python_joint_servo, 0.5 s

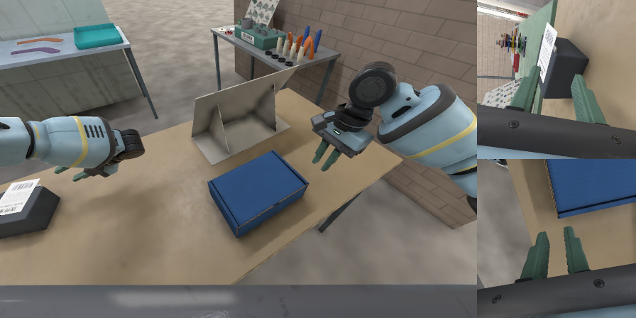R joints 86 43 -53 104 84 -108 -67, 474 -220 996, -8 14 -99, 85 53 1, 20. L joints 115 35 -137 76 67 -109 61, 493 508 924, -27 91 -32, 12 -30 -95, 40. Torso joints 452. Base. Head 0 49. Camera 164 0 1364, 66 0 -75, 0 -100 0
right.servo_j([1.494, 0.743, -0.929, 1.814, 1.471, -1.889, -1.161])
right.gripper.move(0.020)
left.servo_j([2.011, 0.603, -2.387, 1.322, 1.171, -1.900, 1.058])
left.gripper.move(0.040)
torso.move(0.452)
base.move(0.000, 0.000, 0.000)
head.move(-0.002, 0.851)

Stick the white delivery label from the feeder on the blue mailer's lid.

right.servo_j([1.490, 0.743, -0.931, 1.811, 1.470, -1.886, -1.165])
left.servo_j([1.804, 0.602, -2.336, 1.041, 0.908, -1.868, 0.890])
torso.move(0.453)
head.move(-0.001, 0.850)
